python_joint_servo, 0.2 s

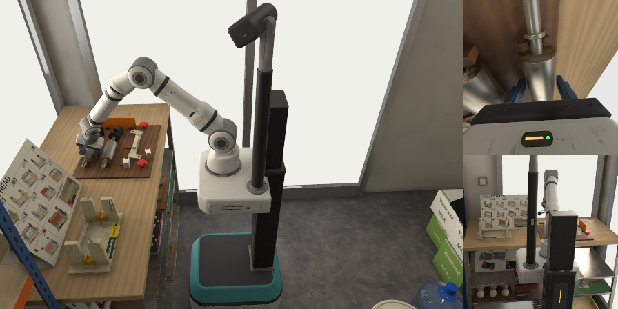R joints 7 43 97 -47 26 -53, 691 -151 40, 31 -36 -88, 94 -1 34, 64. Torso joints 556. Base. Camera 84 1231 1099, -4 -78 -62, -100 4 1
arm.servo_j([0.125, 0.744, 1.697, -0.814, 0.451, -0.922])
arm.gripper.move(0.064)
torso.move(0.556)
base.move(0.000, 0.000, 0.000)

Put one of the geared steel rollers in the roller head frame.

arm.gripper.move(0.024)
